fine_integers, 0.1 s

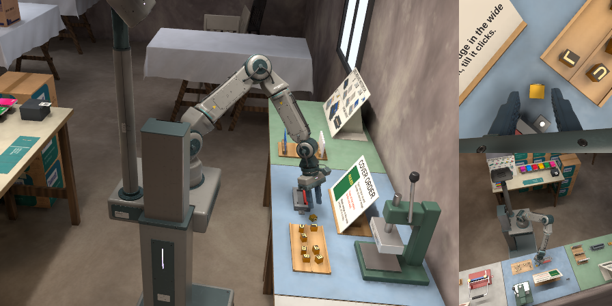R 155 -506 79, -23 -27 -94, -77 64 1, 38. Base. Camera -1305 -346 1107, 86 11 -50, 16 -99 6
15539,-50594,7864,11888,-25420,2094,3800,0,0,0

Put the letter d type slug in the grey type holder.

14441,-51565,7721,12036,-27984,692,3800,11,-1,0
